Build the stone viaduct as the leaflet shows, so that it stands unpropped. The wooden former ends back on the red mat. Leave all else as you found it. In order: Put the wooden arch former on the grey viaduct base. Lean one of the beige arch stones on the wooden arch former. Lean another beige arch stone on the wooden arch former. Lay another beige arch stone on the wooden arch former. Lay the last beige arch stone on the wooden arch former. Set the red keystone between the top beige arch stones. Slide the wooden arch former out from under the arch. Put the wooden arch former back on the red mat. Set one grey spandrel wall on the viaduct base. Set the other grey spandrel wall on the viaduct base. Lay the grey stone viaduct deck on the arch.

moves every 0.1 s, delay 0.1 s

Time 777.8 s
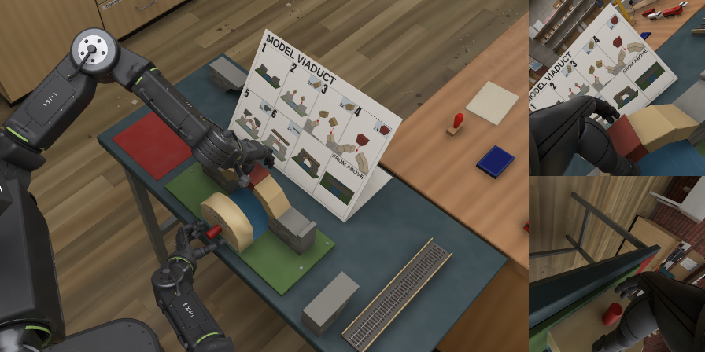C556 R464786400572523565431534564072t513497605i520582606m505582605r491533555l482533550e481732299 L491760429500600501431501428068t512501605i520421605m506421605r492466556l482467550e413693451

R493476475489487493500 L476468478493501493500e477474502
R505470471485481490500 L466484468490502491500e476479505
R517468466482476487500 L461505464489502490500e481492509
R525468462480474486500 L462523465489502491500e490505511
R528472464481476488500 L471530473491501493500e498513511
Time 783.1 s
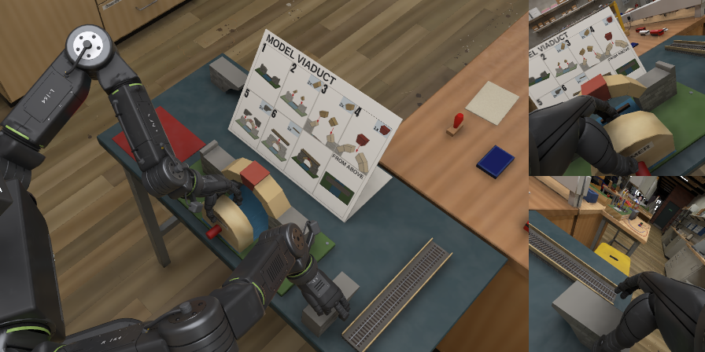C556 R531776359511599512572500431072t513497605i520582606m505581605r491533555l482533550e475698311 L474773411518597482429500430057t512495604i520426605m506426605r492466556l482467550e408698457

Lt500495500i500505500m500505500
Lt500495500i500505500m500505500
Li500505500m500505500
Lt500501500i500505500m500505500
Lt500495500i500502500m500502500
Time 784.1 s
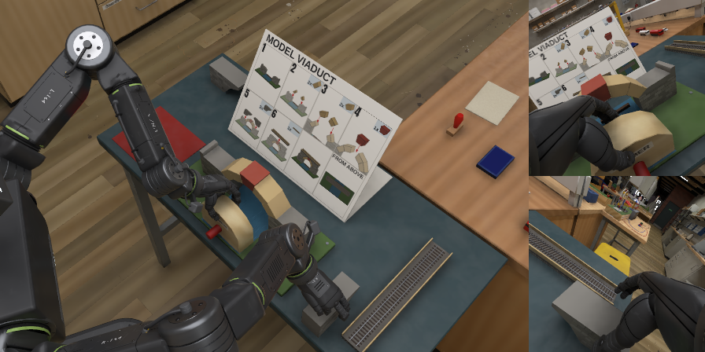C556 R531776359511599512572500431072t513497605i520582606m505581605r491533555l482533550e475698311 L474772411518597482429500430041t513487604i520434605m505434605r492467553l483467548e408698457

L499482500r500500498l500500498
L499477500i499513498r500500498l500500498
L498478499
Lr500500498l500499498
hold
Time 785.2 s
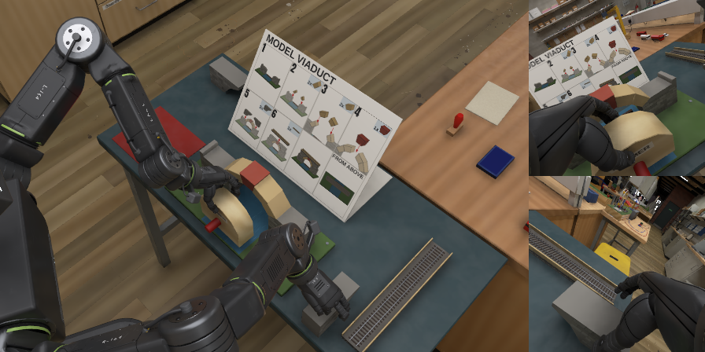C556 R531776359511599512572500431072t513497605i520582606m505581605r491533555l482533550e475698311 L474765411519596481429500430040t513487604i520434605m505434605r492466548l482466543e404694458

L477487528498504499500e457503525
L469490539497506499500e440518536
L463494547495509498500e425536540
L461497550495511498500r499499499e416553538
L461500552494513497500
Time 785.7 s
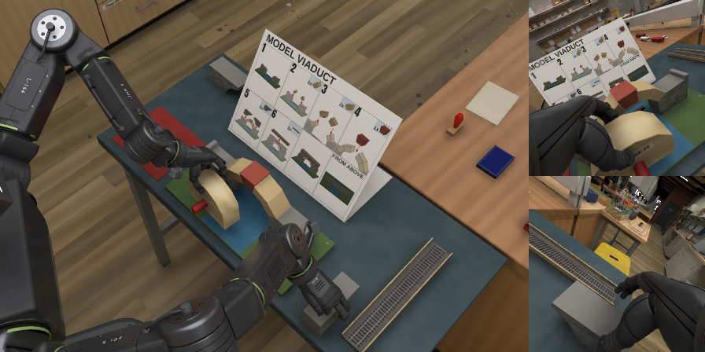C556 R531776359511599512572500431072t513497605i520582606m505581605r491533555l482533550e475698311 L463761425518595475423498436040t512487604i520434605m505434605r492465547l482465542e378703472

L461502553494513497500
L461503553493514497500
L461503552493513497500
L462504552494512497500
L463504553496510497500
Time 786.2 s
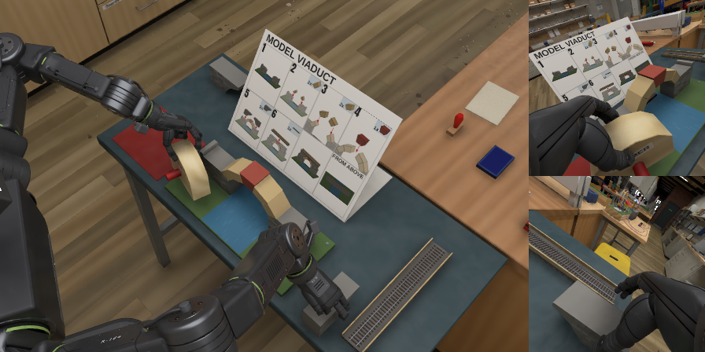C556 R530776359511599512572500431072t513497605i520582606m505581605r491533555l482533550e475698311 L446762447516591462412496452040t512487604i520434605m505434605r491464547l482465542e343726473

L463505553
L464505553500502500500
L465506552504493503500
L468507549508485505500
L475506542511479506500e486509491
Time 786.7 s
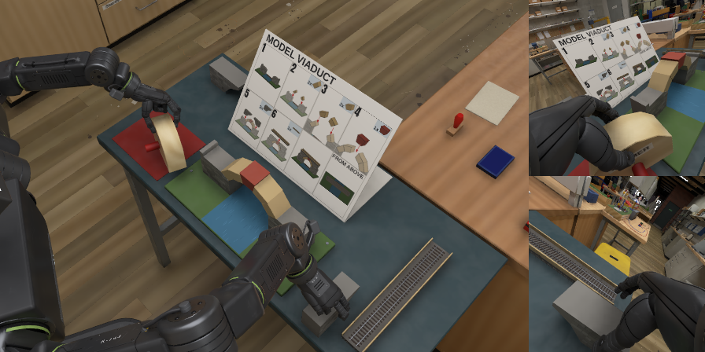C556 R531776359511599512572500431072t513497605i520582606m505581605r491533555l482533550e475698311 L432765468516590460410497457040t512487604i520434605m505434605r491464547l482465542e330735467

L483506532512476507500e492505495
L493507520512478506500
L500507511510482505500
L503505504507489503500
L502501501
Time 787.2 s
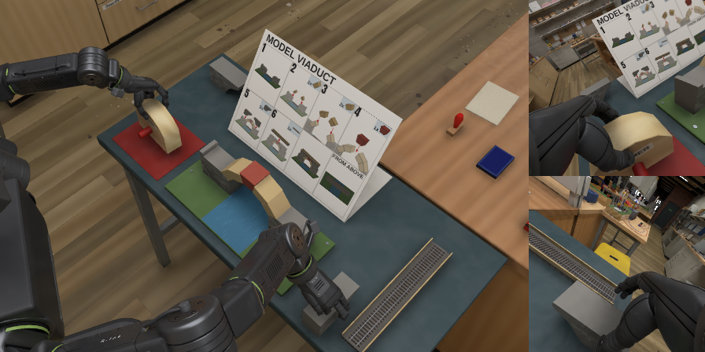C556 R531776359511599512572500431072t513497605i520582606m505581605r491533555l482533550e475698311 L426769482518596480428499430040t512487604i520434605m505434605r491464547l482465542e327737465

hold
hold
hold
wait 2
L500498498
hold
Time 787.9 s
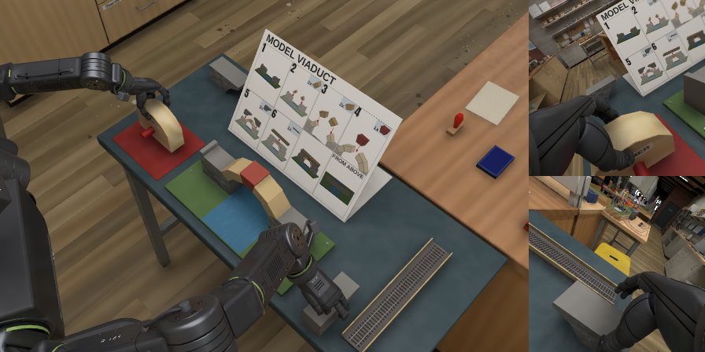C556 R531776359511599512572500431072t513497605i520582606m505581605r491533555l482533550e475698311 L426770482517597483430500428040t512487604i520434605m505434605r491464547l482465542e327736465

hold
L499498498
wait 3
L499502499499499500500
L498506499t504475494
L498509499499499500500
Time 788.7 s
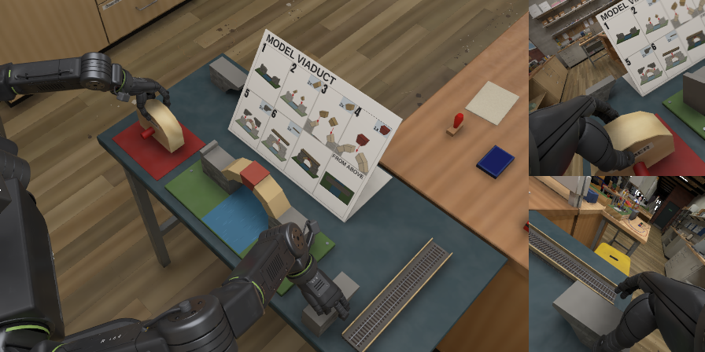C556 R531776359511599512572500431072t513497605i520582606m505581605r491533555l482533550e475698311 L426770482517597482431499428040t512487604i520434605m505434605r491464547l482465542e327736465

L498510499
L498509499
L499507498
L499503498500499500500
hold
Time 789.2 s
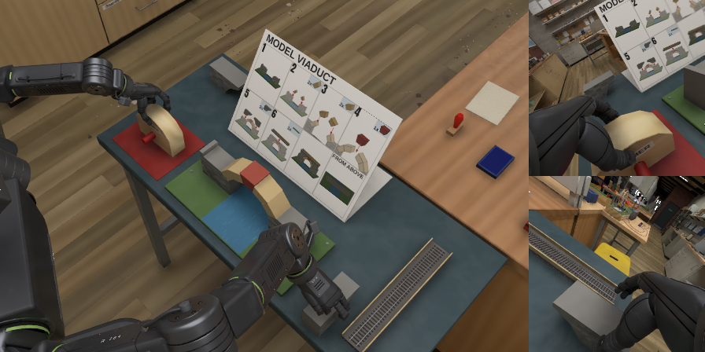C556 R531776359511599512572500431072t513497605i520582606m505581605r491533555l482533550e475698311 L426775482518597482431499427040t514487605i520434605m505434605r491464547l482465542e326737465

hold
hold
R500508498t500502500i500498500m500497500 L500500499t501481497i499510499m500509498
R500517498501500499500t500504500i500496500m500495500 Lt500493499i500503499m500503499
R500522498i500496500 Lt500501500i500499500m500499500
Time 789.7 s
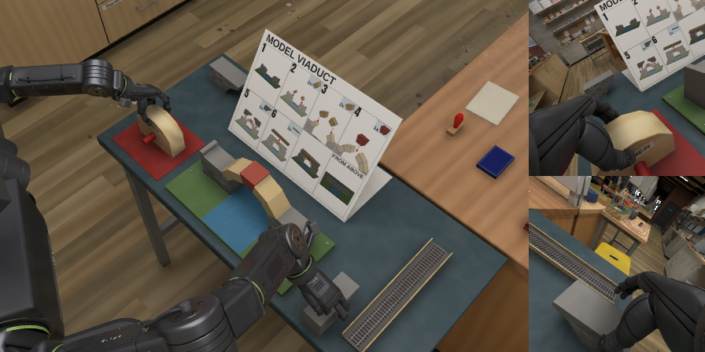C556 R531779359512599512572500431067t513499605i520580606m505579605r491533555l482533550e476699312 L426775482518597482432499427041t514488605i520434605m506434605r491464547l482465542e326736465

R499521499t499501500i500499500m501500500 Lt500501500i500498500
R499515499t500504500i500499500m500497500 Lt500501500i500498500m500498500
Rt500501500m500499500 Lt500501500i500497500m500497500
Rt500503500m500498500 Lt500505500i500495500m500494500r500501501l500501501
Rt500509500i500495500m500495499r500501498l500501499 Lt500510499i500490500m500490500r500502503l501502502
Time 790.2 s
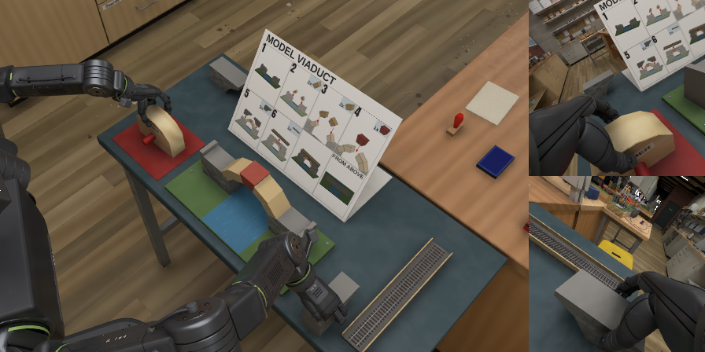C556 R531785359512598513572500431061t513503605i520577606m505576605r491533555l482533550e477703313 L426775482518597482432499427048t513492605i520431605m506431605r491464547l482465542e326736465

Rt499500500i500501500m500499500r500500501l500500501 Lm500491500r500501505l500501503
Rt500497500i500500499m500502501r500500501l500500501 Lt499505500l500500504
Ri500501500m500503501 Lr500500502l500501504
Rm500502500 Lr500500502l500500503
R500499498 Lt500499500
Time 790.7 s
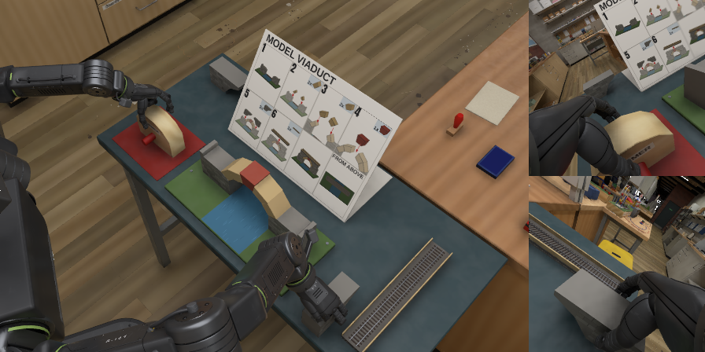C556 R531785359512598513572500431061t513503605i520576606m505576606r492534556l482533550e477703313 L426775482518597482432499427067t512501604i520422605m506421605r491466553l481467548e326736465

Lr500500502l501500501
hold
Lr500500502
Ll500500501
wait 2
Rt500503500i500496500m500495500 L499485499
L498472498500502499500
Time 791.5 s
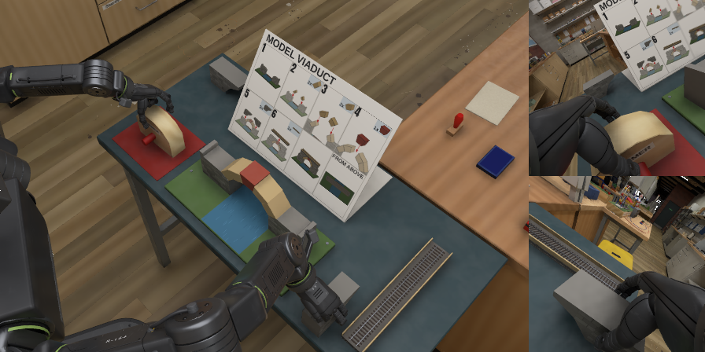C556 R531785359512598513572500431059t513503605i520575606m505575605r492534556l482533550e477703313 L426774482518597482432499427066t512500604i520422605m506421605r491466555l482467550e326736465

Rm500495500 L497468493497507498500
Rt500503500i500496500m500495500 L496473486493514496500e496506497
Rm500495500 L494479476489521494500e493512494
R499499499t500503500i500496500m500495500 L492484468487527492500
Rt500498500i500496500m500495500 L491489461485530491500
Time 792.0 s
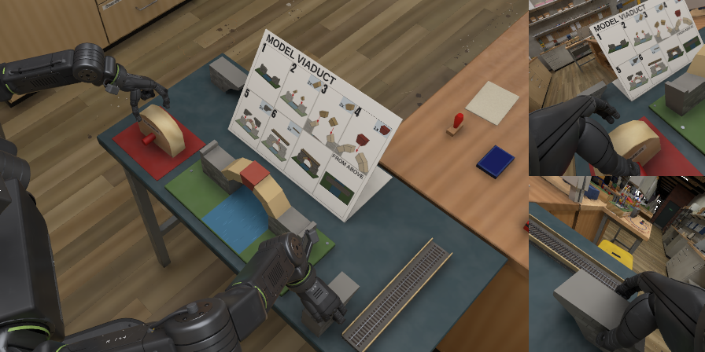C556 R531785359512598513572500431049t513507605i520569606m505568606r492534556l482533550e477703313 L424763475518593468418497443066t512500604i520422605m506421605r491466555l482467550e324739463

Ri500496500m500499500 L491494459484531490500
Ri500495500 L492500465485529491500
Rt500503500i500498500m500497499 L493505474487525492500
Rt500512499i500495499m500493498r500500498l500500498 L496505484491516495500
Rt501519498i499491498m500490497l501500498
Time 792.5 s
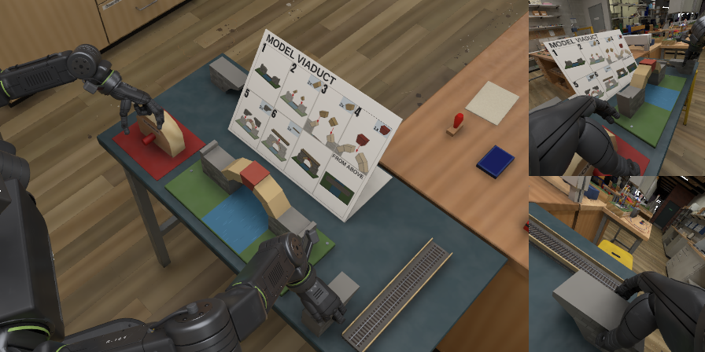C556 R531785359512598513572500431047t513507605i520566606m505566605r492534555l482533550e477703312 L421763461512583445402500479066t512500604i520422605m506421605r491466555l482467550e323742461

Rt501520497i499489498m500489497r500500497l501500498 L499501496
Rt501521497i499487498m499487497l501500498
Rr500500498
R499498499r500500498l500500498
R499493499r500500498l500500498
R499486499
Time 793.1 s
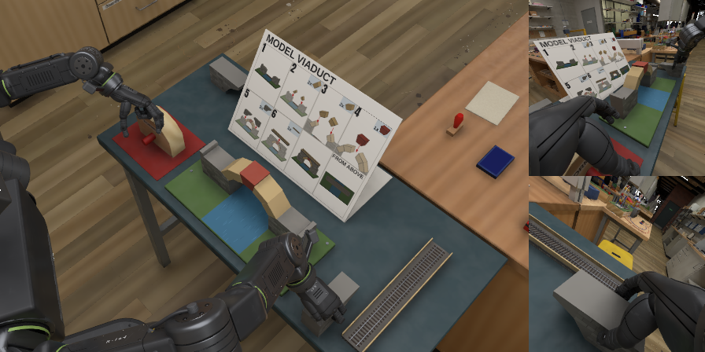C556 R531784359512598513572500431045t513508605i520565605m505565605r492533551l482533546e477702312 L421764461511582444402500481066t512500604i520422605m506421605r491466555l482467550e323742461

R499479499i499489498m500488497r500500498l500501498
R498476499
R498480499
Rr500501499l500501499
R500494499500501500500
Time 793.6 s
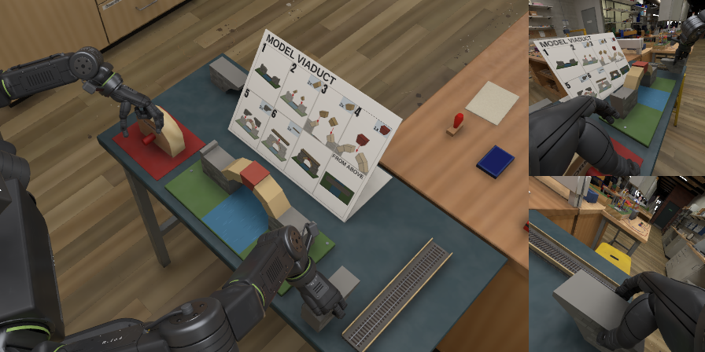C556 R530777359512598513572500431045t513508605i520565605m505565605r492534549l482534544e476699311 L421764461511582444402500481066t512500604i520422605m506421605r491466555l482467550e323742461

hold
Rr500501499l500501499 L499499499
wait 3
Rr499501499 L498499499
hold
hold
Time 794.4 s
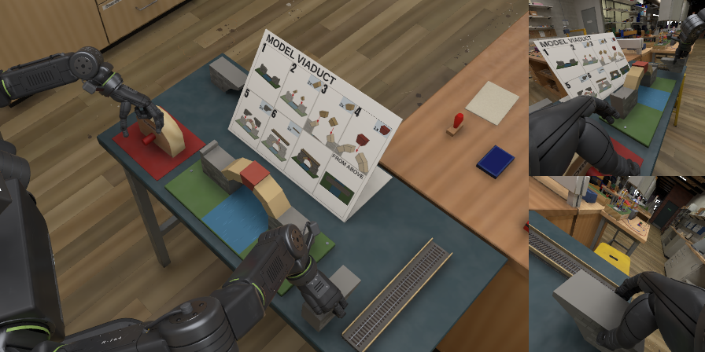C556 R531777359512598513572500430045t513508605i520565605m505565605r491535547l482536543e475699311 L421764461511582444402500481066t512500604i520422605m506421605r491466555l482467550e323742461

hold
R498488501500492500500
R497477506500483500500
R494467515500474500500e497488484
R490463525500469500500e496489484
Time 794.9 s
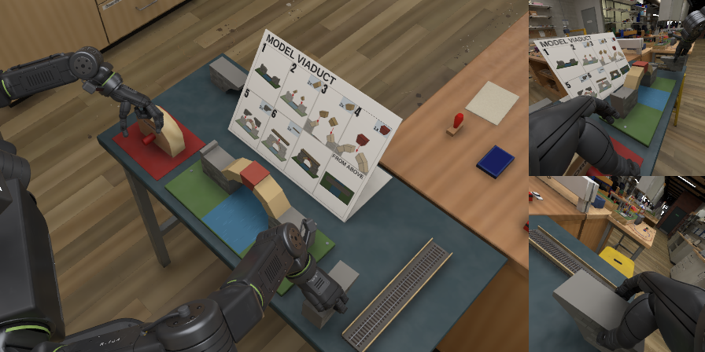C556 R530772362510599514582500442045t513508605i520565605m505565605r491536547l481536543e475695308 L421764461511582444402500481066t512500604i520422605m506421605r491466555l482467550e323742461

R486463535500465500500e498494487
R484464542500463500500e500499491
R482467546500462500500
R481470548500462500500
R480473550501462500500
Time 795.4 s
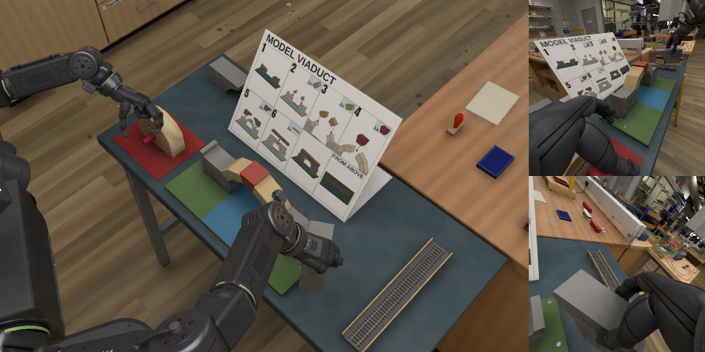C556 R524759377502599516599500486045t513508605i520565605m505565605r491536547l481536543e474694304 L421764461511582444402500481066t512500604i520422605m506421605r491466555l482467550e323743461

R479476551501462500500
R479481551501462500500
R481485549500462500500
R482492545501463500500
R484498540501464500500
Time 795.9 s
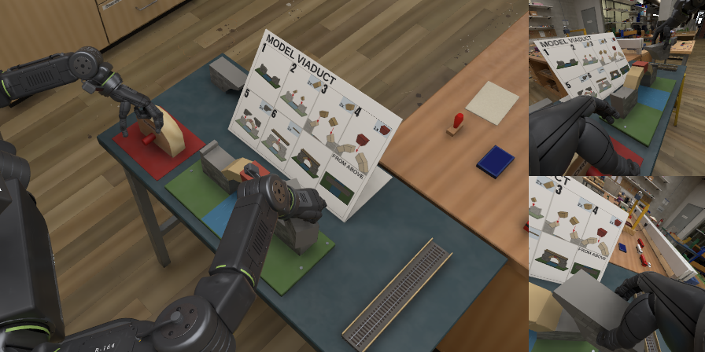C556 R514751401493599513589501546045t513508605i520565605m505565605r491536547l481536543e475697311 L421764461511582444402500481066t512500604i520422605m506421605r491466555l482467550e323742461

R487507530501469501500
R491513520501475500500
R495511510501484500500
hold
R499501500
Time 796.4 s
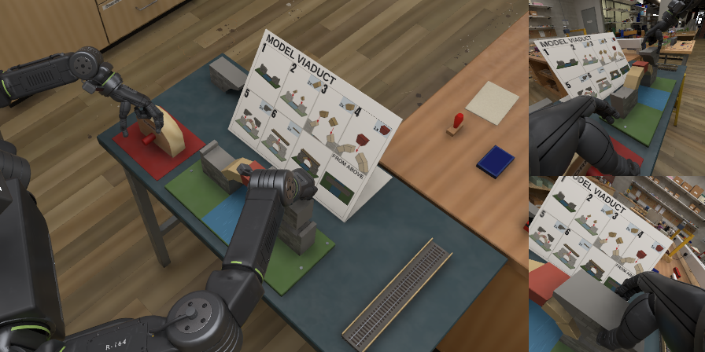C556 R511755409488599510569501573045t513508605i520565605m505565605r491536547l481536543e477705316 L421764461511582444402500481066t512500604i520422605m506421605r491466555l482467550e323743461

hold
hold
hold
R499501499
R499504499501501501500
R499508499
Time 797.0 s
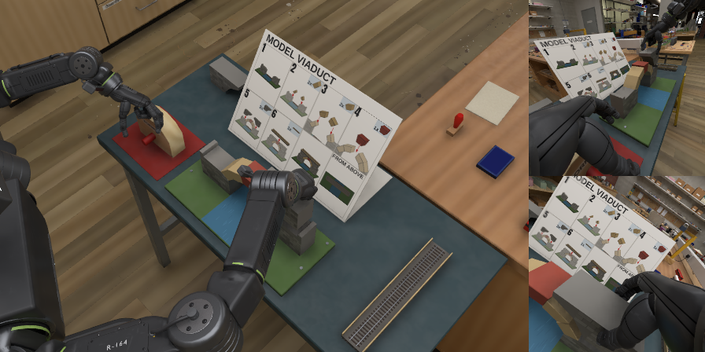C556 R511756410488599511569500573045t513508605i520565605m505565605r491536547l481536543e477706316 L421764461511582444402500481066t512500604i520422605m506421605r491466555l482467550e323743461

R499510499
R499511499
R499510499
R499508499
R499505498
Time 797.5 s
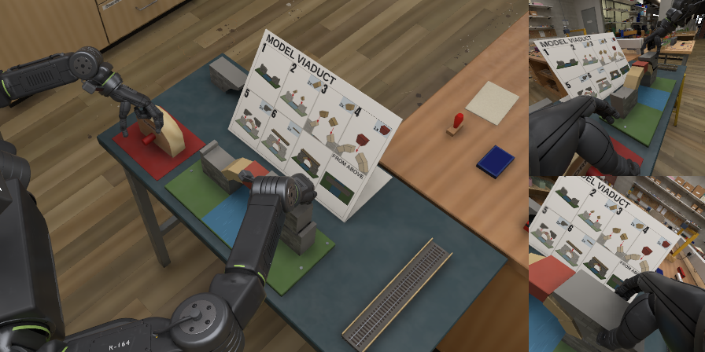C556 R511761410487599511569500572045t513508605i520565605m505565605r491536547l481536543e477708316 L421764461511582444402500481066t512500604i520422605m506421605r491466555l482467550e323743461

R499502498
hold
hold
hold
R499499499t501511499i500495499m500494498 L503492489502507500500t500503500i500497500m500497500
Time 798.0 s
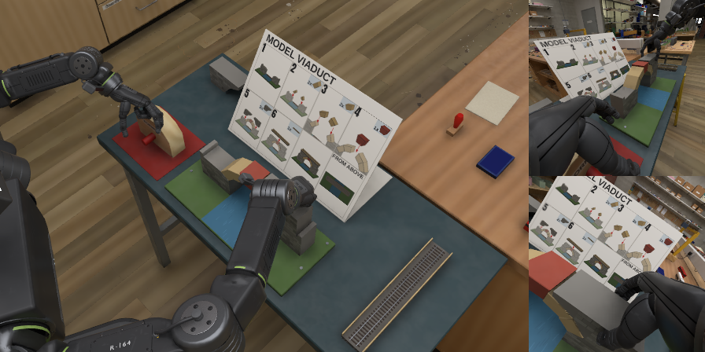C556 R511762410487599511569500572045t513508605i520565605m505565605r491536547l481536543e478708316 L421764461511582444402500481066t512500604i520422605m506421605r491466555l482467550e323743461

Rt500501500i500499500m500499500 L507485479505514499500
Rt500499500i500501500m500501500 L513479464507521498500e523485517
Rt500499500i500502500m500502500 L517478452508525498500e531478521
Rt500499500i500502500m500502500e499498503 L519480443508527498500e537471522
Rt500498500i500503500m500503500 L520482438508528499500
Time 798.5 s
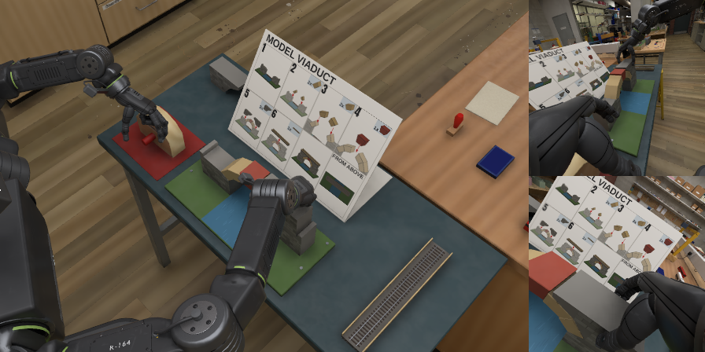C556 R511762410488599511569500572050t512505605i520567605m505567606r491536547l481536543e477708316 L426757446497587451400502510072t512503604i520419605m506418605r491466555l482467550e332735468

Rt500493500i500510500m500510500r500500502l501498502 L520485437508528499500
Rt500489500i500514500m500515500r500499503l500499502 L520489439508528498500
Rt500489499i500512500m500515499r500498506l500499503 L517495447507526498500
Rt500495499i500507500r500499503l500499502 L513501459506523498500
Rt500499500i500505500m500504500l501498503 L507503474504515499500e529477503
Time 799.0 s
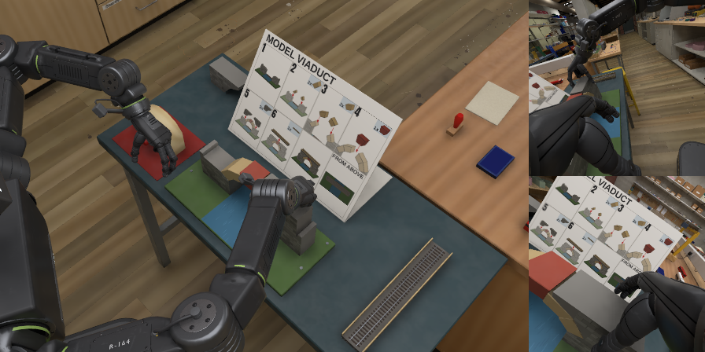C556 R511762410487599511569501572078t512493604i520583605m505585605r491534552l482534546e477708316 L434753424482592466412500547072t512503604i520419605m506418605r491466555l482467550e352719475

R499497499r500500502l501499503
R499487499i500501500l501499502
R500476498500501500500
R505474492500506500500r500500502l500500501
R512479483500513500500
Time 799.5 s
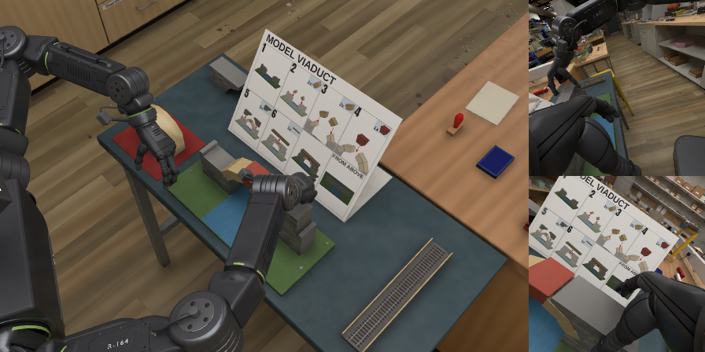C556 R511757409488599511571501571080t512493604i520586605m505586605r491534554l482532549e477705316 L435754421480593468415500553072t512503604i520419605m506418605r491466555l482467550e356716475

R521488469500521500500
R528496456500527500500l500500501
R532502447500529500500
R533507443500528500500
R532509441500527500500
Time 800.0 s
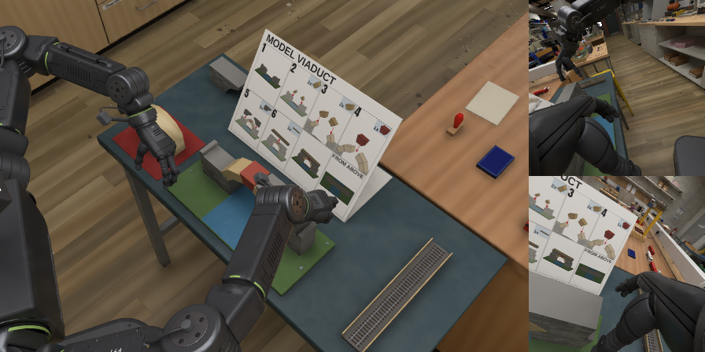C556 R523755393492598515591501541080t512493604i520586605m505586605r491534555l482532550e477700306 L435754421480593468415500553072t512503604i520419605m506418605r491466555l482467550e356716475

R531510440500526499500e498495474
R530511439499526499500e498497475
R529512439499525500500e498500477
R528512438499525500500
R527513438500525500500
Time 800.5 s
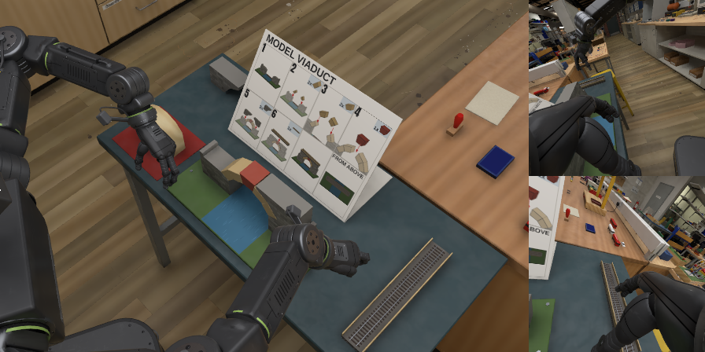C556 R537760368499599517600500505080t512493604i520586605m505586605r491534555l482532550e476699294 L435754421480593468415500553072t512503604i520419605m506418605r491466555l482467550e355716475

R526513438500524500500e501513476
R526514438500524500500e502517477
R525515438499524500500
R524515438499524499500
R522515438499524499500e500517483
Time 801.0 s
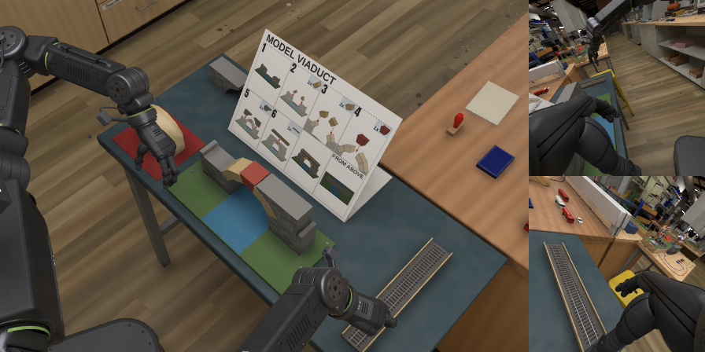C556 R549766342505599517595501469080t512493604i520586605m505586605r491534555l482532550e476705284 L435754421480593468415500553072t512503604i520419605m506418605r491466555l482467550e356716475

R522515438499525499500e501520486
R521516437500526500500e501519489
R520517437500526500500
R519517439500527500500
R517517443499527499500
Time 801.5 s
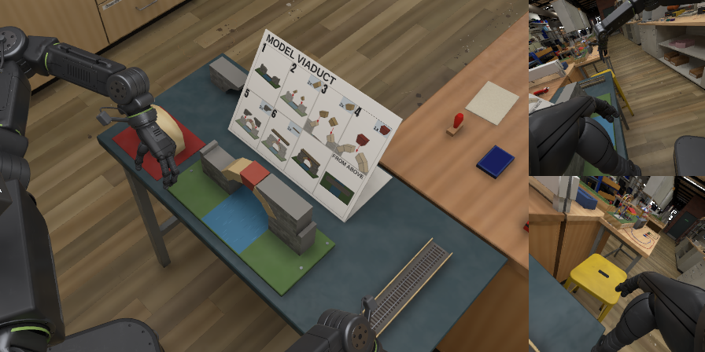C556 R558772318510598514580501440080t512493604i520586605m505586605r491534555l482532550e476711280 L435754421480593468415500553072t512503604i520419605m506418605r491466555l482467550e356716475

R513516453499526499500
R508514465499523499500
R504510480499516500500
hold
hold
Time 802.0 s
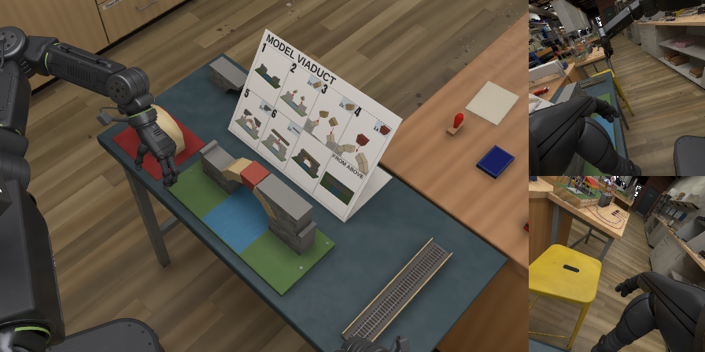C556 R563779301514599510556500417080t512493604i520586605m505586605r491534555l482532550e478717282 L435754421480593468415500553072t512503604i520419605m506418605r491466555l482467550e356716475

R499499499
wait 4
R499499501 L500499500
hold
hold
L499500500
hold
hold
B503503505
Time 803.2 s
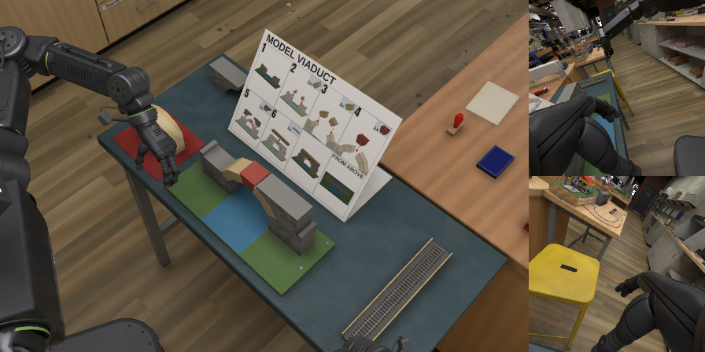C556 R563779302514599509555500417080t512493604i520586605m505586605r491534555l482532550e478717283 L435754421480593468415500553072t512503604i520419605m506418605r491466555l482467550e356716475

B510513519
L500500502 B518526536
B524537550
B527540555
B525537551
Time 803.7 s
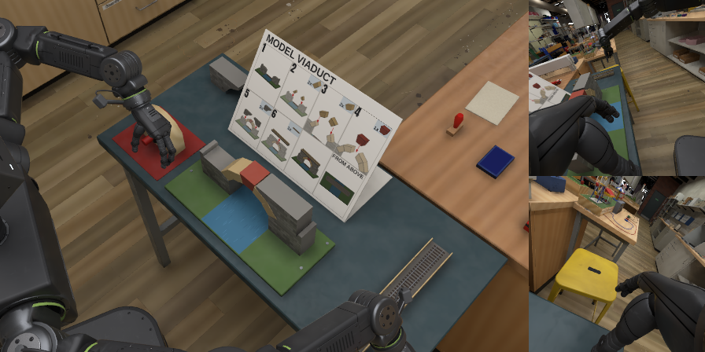C556 R570779340513599511565500424080t512493604i520586605m505586605r491534555l482532550e489717317 L429754444484593466409500542072t512503604i520419605m506418605r491466555l482467550e341716489

B519528539
B510514520
hold
hold
hold
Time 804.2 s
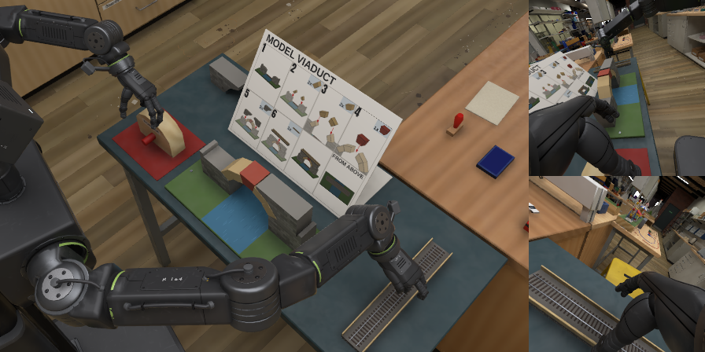C556 R572778371512599512572500430080t512493604i520586605m505586605r491534555l482532550e493717333 L421754460487593465406500533072t512503604i520419605m506418605r491466555l482467550e332716496

hold
hold
hold
hold
hold
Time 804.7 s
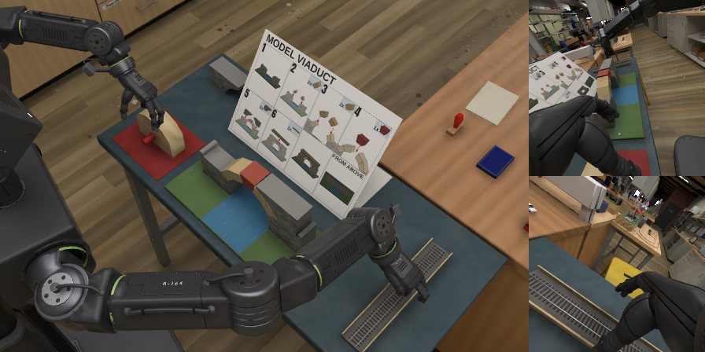C556 R572779371512599512572500430080t512493604i520586605m505586605r491534555l482532550e493717334 L422754461487593465406500533072t512503604i520419605m506418605r491466555l482467550e332716496

hold
hold
R499506501 L504498508502494500500
R499513501 L510498517505487501500
R498520502 L519500530507481501500
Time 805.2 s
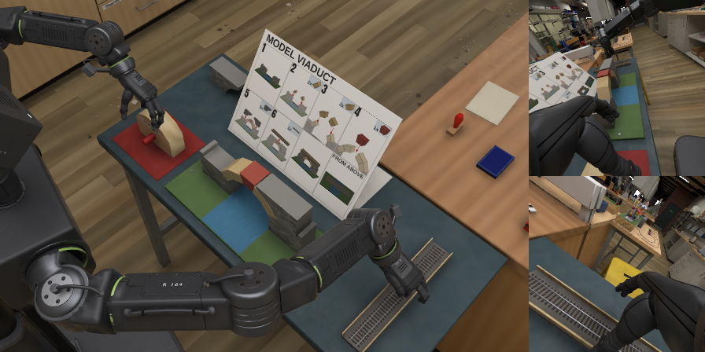C556 R572780371512599512572500430080t512493604i520586605m505586605r491534555l482532550e493718334 L422754462488593465405499530072t512503604i520419605m506418605r491466555l482467550e332716496

R498522502 L526505541508478501500
R499515501 L531509549508478501500
R499508500501499500500 L533512552508478501500
L534513553508479501500
L534514553509479501500
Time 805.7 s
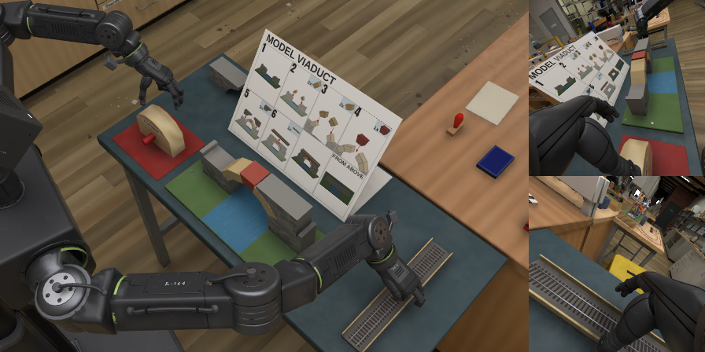C556 R572786372512599512572500431080t512493604i520586605m505586605r491534555l482532550e493721335 L434757481495596473400495500072t512503604i520419605m506418605r491466555l482467550e340712497

L534515554509479501500
L535517554509479501500
L535517554508479501500
L535518553508479501500
L534518553509479501500
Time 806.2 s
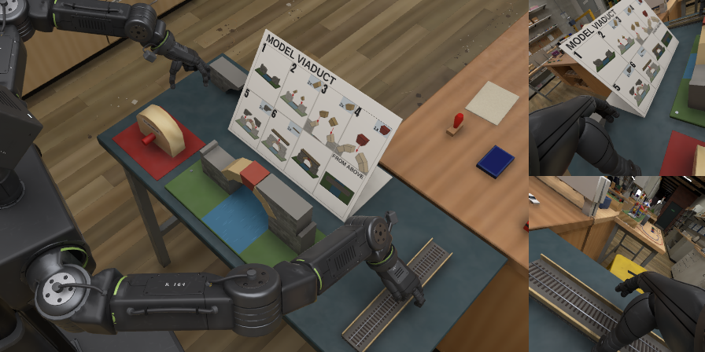C556 R572786372512598513572500431080t512493604i520586605m505586605r491534555l482532550e493721335 L449764504499598482405494470072t512503604i520419605m506418605r491466555l482467550e355709499

L534519552509479501500
L533520551510478501500
L531520548510478501500
L526520540509479501500
R499499499 L520518531508481500500e537514494
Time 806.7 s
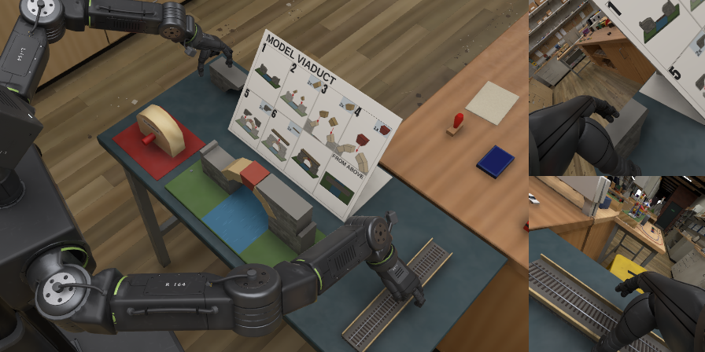C556 R572786372512598513572500431080t512493604i520586605m505586605r491534555l482532550e493720335 L463772526500600493419496441072t512503604i520419605m506418605r491466555l482467550e374710498

L512512518506486500500e524513496
hold
L501502502
hold
hold
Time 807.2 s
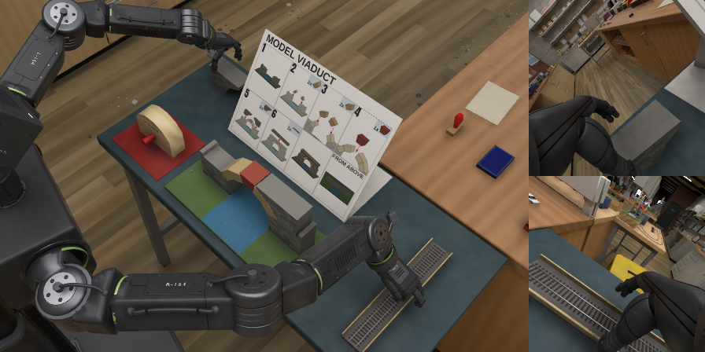C556 R572786371512598513572500431080t512493604i520586605m505586605r491534555l482532550e493720335 L467776533500600499429499430072t512503604i520419605m506418605r491466555l482467550e379713497

hold
L499509500501500500500t500495500i500505500m500505500
L499518499
L499523499t500499500i500501500m500501500
L499522499t500493501i500504501m500503500
